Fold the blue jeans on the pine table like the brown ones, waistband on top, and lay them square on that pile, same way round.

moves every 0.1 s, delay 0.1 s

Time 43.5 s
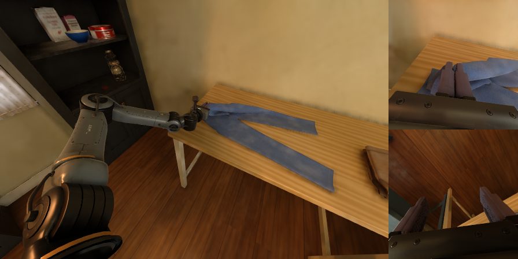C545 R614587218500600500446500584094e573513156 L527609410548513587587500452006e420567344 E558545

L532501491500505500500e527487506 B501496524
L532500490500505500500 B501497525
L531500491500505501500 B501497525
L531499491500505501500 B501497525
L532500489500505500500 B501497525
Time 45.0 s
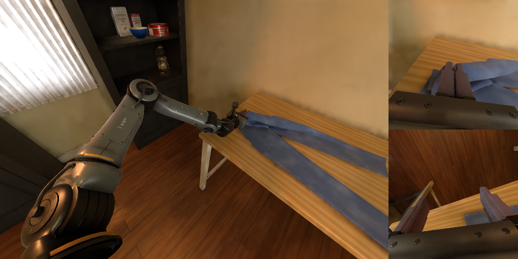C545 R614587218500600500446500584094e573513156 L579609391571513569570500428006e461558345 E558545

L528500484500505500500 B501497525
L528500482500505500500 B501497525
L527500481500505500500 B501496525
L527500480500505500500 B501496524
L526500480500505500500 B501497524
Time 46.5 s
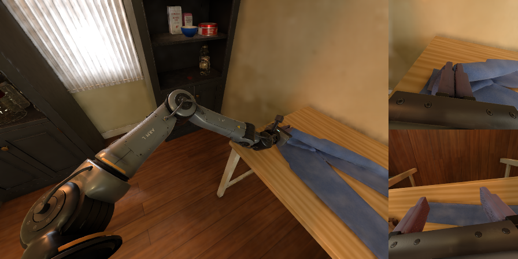C545 R614587218500600500446500584094e573513156 L622609358587513548548500412006e492562333 E558545

L520500479500505500500 B501497522
L519500479500504500500 B501497522
L519500478500504500500 B501498522
L518500479500504500500e514501488 B501498521
L517500479500504500500e515500487 B500497521
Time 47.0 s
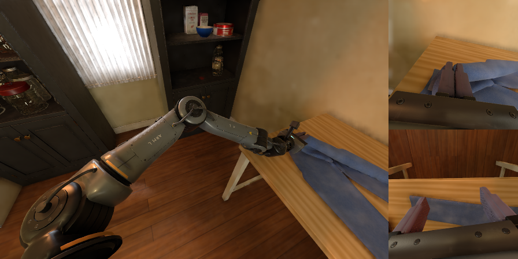C545 R614587218500600500446500584094e573513156 L633609346591513540540500408006e501564327 E558545

L516499478500504500500 B500497521
L516501478500504501500 B501497520
L515500479500504500500 B501497519
L515498479500504500500 B501497519
L514500479500504500500 B501498519
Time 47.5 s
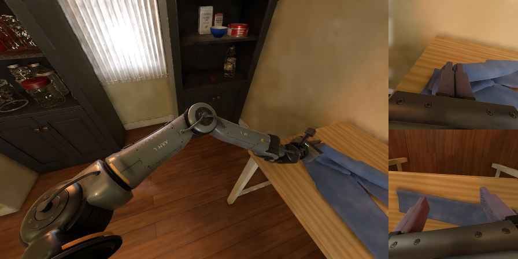C545 R614587218500600500446500584094e573513156 L642609335594513533533500406006e507566321 E558545

L513501480500503500500 B501498519
L513500480500503500500 B501498518
L513499480500504500500 B501497518
L512500480500504500500 B500497517
L511500480500503500500 B500498517
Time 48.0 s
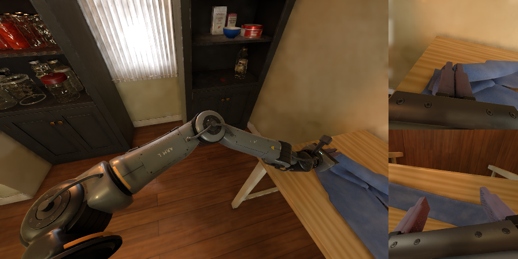C545 R614587218500600500446500584094e573513155 L650609323596514526526500403006e513568315 E558545

L510500481500503500500 B501498516
L510500483500503500500 B501498516
L511499482500503500500 B501498516
L509500482500503500500 B500498515
L508501483500503500500 B500498514
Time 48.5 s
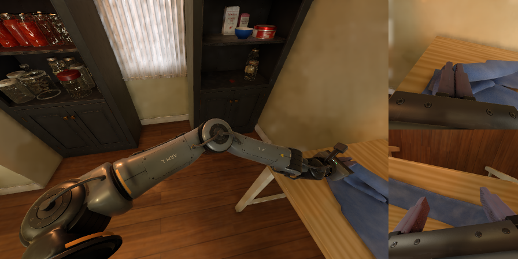C545 R614587218500600500446500584094e573513155 L655609313597514520520500402006e517570309 E558545

L508500484500503500500 B501498514
L508500484 B501498513
L508499486500502500500 B500498513
L506500485500503500500 B500499512
L505500486 B501499512
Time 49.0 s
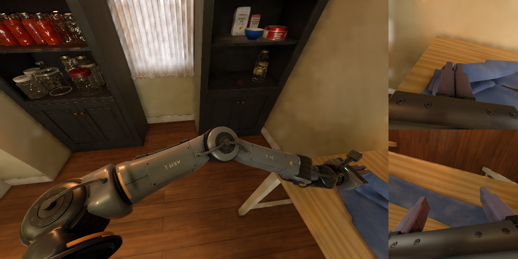C545 R614587218500600500446500584094e573513155 L660609304598514515516500401006e520572304 E558545

L506500487500502500500 B501498511
L507499487500502499500e506500489 B500498511
L505500487500502500500e506499491 B500499510
L503500488500502500500 B500499509
L504500491500502500500 B501499509
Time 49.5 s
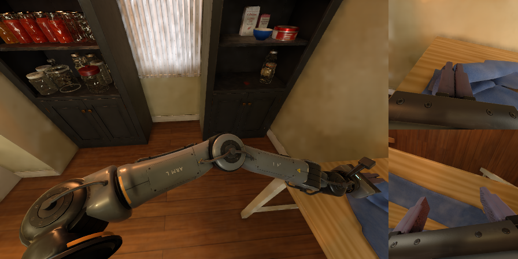C545 R614587218500600500446500584094e573513155 L663609297598514511512500401006e523573299 E558545

L505500490 B501499508
L504500490500501500500 B500499508
L503501492500501500500 B500499507
L502501492500502500500 B500499506
L503499492 B500499506
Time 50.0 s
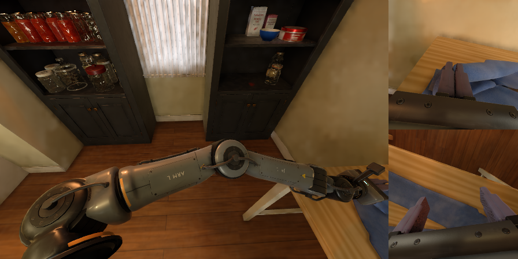C545 R614587218500600500446500584094e573513155 L665610292599514509509500400006e525575295 E558545

L503499494 B500499506
L502500495500501500500 B500500505
L501500495 B500500504
L501500496 B500500503
L502500497 B500500503
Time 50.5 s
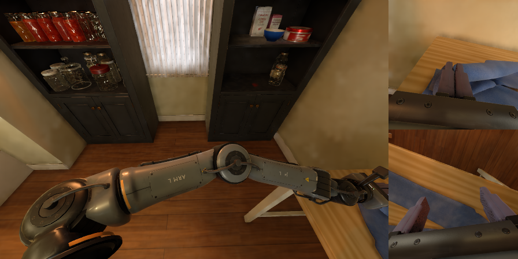C545 R614587218500600500446500584094e573513155 L666609289599513507507500400006e526575293 E558545

L501500497
L500500499 B499500501
L500500499500501500500 B499500501
L500500499
hold
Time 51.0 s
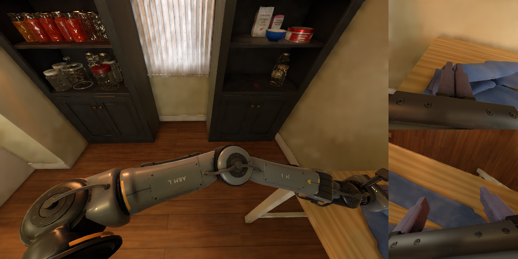C545 R614587218500600500446500584094e573513155 L667609287599513506506500400006e526576292 E558545

hold
L500500500
E495500
E478500
E452500
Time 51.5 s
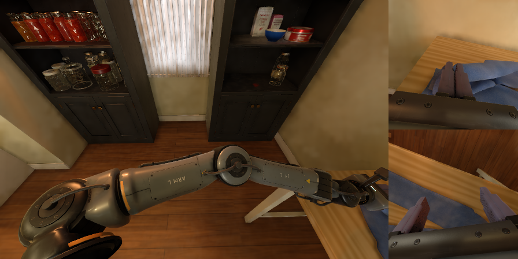C545 R614587221500600500444500583094e575513157 L665609292599513508509500400006e524576293 E557545

E421500
E392500
E368500
E351500
E342500
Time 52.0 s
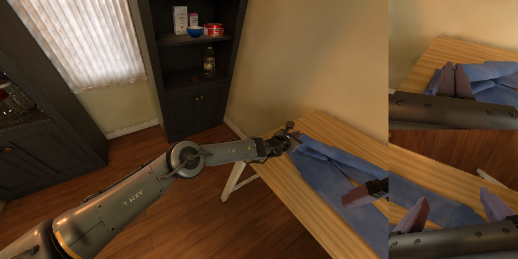C545 R599587282500600500408500538094e602513207 L603609369578513561562500422006e485576293 E523545

E342500
E350500
E366500
E389500
E418500
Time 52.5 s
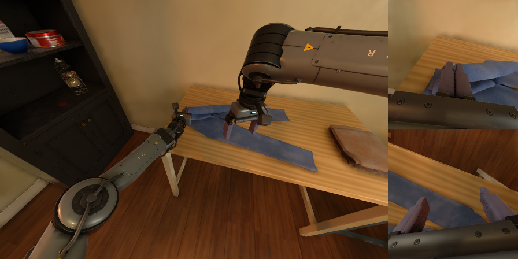C545 R532587333500600500408500461094e587513282 L473609398511513598599500489006e444576260 E478545

E451500
hold
hold
hold
hold
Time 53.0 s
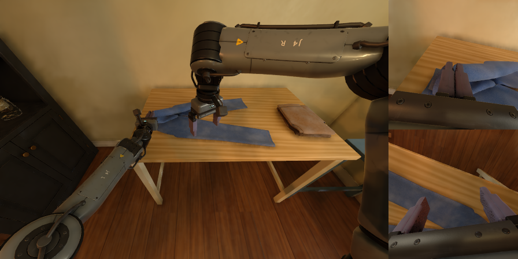C545 R514587336500600500416500446094e577513296 L445609390494513599600500506006e440576249 E468545

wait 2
R503501504500496501500
R506503509501491502497
R509504513502487504500
R511505516503485505500
R512506518503483505500
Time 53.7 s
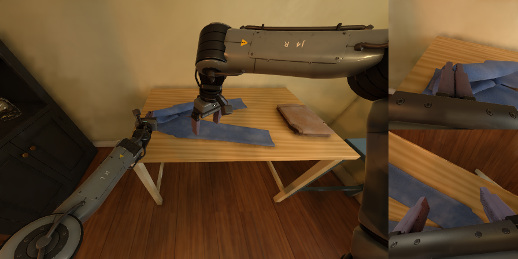C545 R516588341496600501425498434094e583515297 L445609390494513599600500506006e440576249 E468545

R512506519503483504500
R512506519504483504497
R512506519505483504495e518512506
R513506519505483504500e518516508
R513506520505484503500e517516507
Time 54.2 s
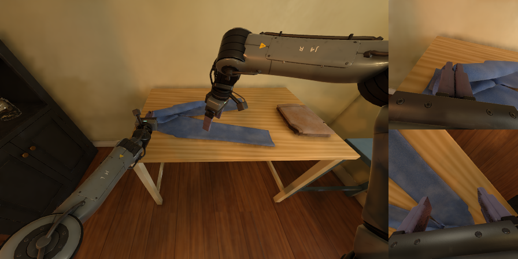C545 R523592351486599506451498413086e592521300 L445609390494513599600500506006e440576249 E468545

R513506520506484503500
R513506520507484503496e516512504
R513506520507484502500e516515505
R513507520507484502500e514516505
R514507521508484502500e514516504
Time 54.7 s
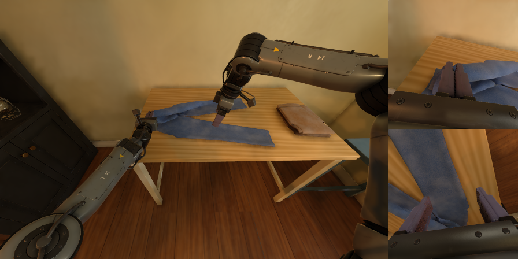C545 R530595363478597512480507402082e600529302 L445609390494513599600500506006e440576249 E468545

R514506521508484501496e514516504
R514506521509484501500e513516504
R514506521509485500500e512516503
R514506521509485500500e511516503
R514506521510485499495e511515502
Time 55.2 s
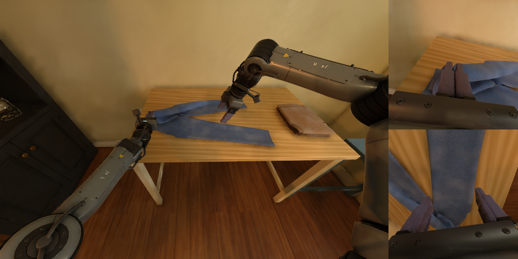C545 R538598374472594519510523403078e606537305 L445609390494513599600500506006e440576249 E468545

R515507522510485499500e510515502
R515506522510486498500e509515502
R515507522511486497500e508514502
R515506522511486497496e507513501
R515506521511486497500
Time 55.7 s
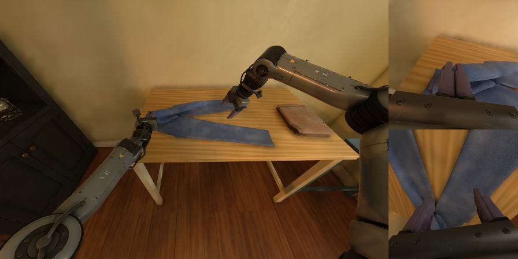C545 R546602386468590529537540416069e611545306 L445609390494513599600500506006e440576249 E468545

R515506521511487496500
R515506522511487495500e504510502
R515507522511487494496e503513503
R516507522512488493500
R516506522512488493500
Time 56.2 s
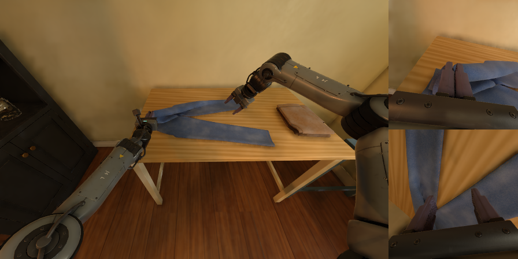C545 R554605399468586539560550438065e613550306 L445609390494513599600500506006e440576249 E468545

R515506522511488493500
R515506522511489492496e500509503
R515506522511489491500e500508502
R516506521511490490500
R516505522511490490500
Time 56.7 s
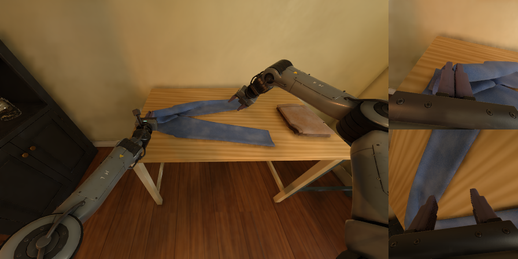C545 R563609411471582550579550464061e612553308 L445609390494513599600500506006e440576249 E468545

R516506522510490490496
R515506521510490489500
R515506520510491488500
R516506520509491487500e495508504
R516506521509492487496
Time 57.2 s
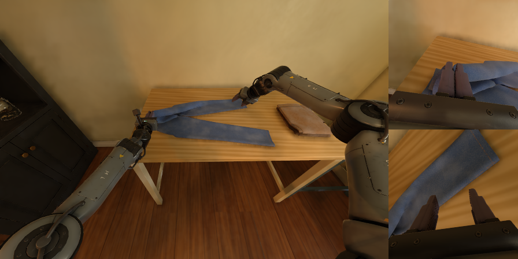C545 R572612423477577560593536489057e609555310 L445609390494513599600500506006e440576249 E468545

R516506521509492487500
R516505520508492486500
R516505520508492486500e490509507
R514505519507493486497e489512507
R512505515505495489500
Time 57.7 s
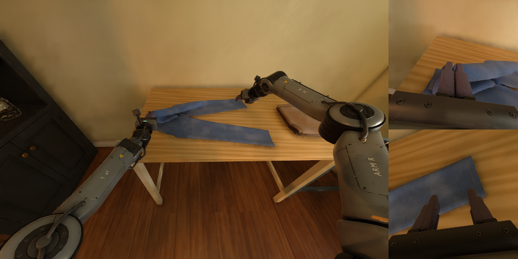C545 R580616434487572569599511508050e604560313 L445609390494513599600500506006e440576249 E468545

R508503510504497492500
R504501505
R501500501501500499500
hold
R500500500500500500500
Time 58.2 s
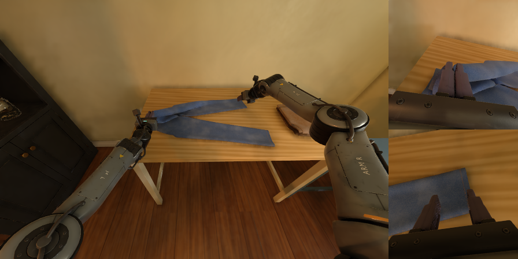C545 R583616438491569572599500513050e602561314 L445609390494513599600500506006e440576249 E468545

R500500500
R500501501
R500504503
R499509505
R498514508
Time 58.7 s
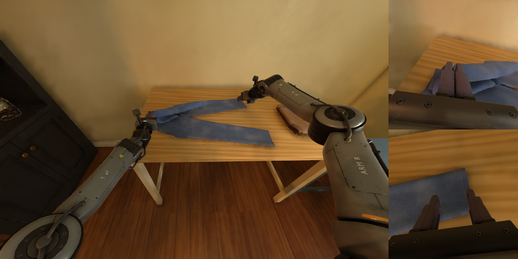C545 R583618439491569571599500513050e600562315 L445609390494513599600500506006e440576249 E468545

R497518510
R498520511
R499519510
R500515507
R500511504
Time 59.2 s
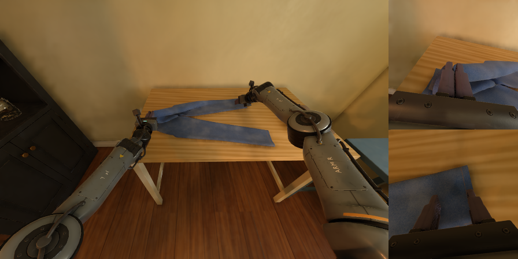C545 R582628444490569571599500513050e588571319 L445609390494513599600500506006e440576249 E468545

hold
R500502500
hold
hold
R499501500500500500490
R498501500500500500490
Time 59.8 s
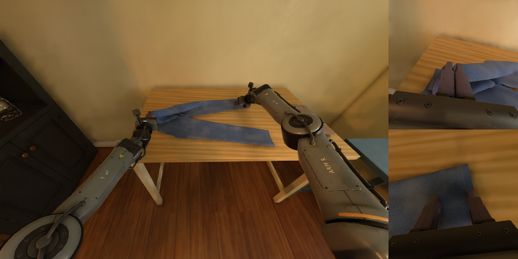C545 R582629445491569572599500513050e587572319 L445609390494513599600500506006e440576249 E468545

R497501499500500500490
R496501499
R496501499499500500490
R497501499499500500490
R497501499500500500490
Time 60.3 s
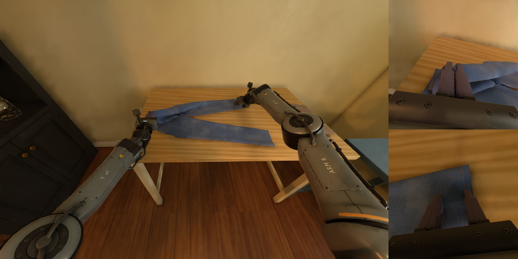C545 R581629444491569571599500513040e586572319 L445609390494513599600500506006e440576249 E468545

R497501499500500500490
R497501499
R497501499500500500490
R497501499500500500490
R497501499500500500490
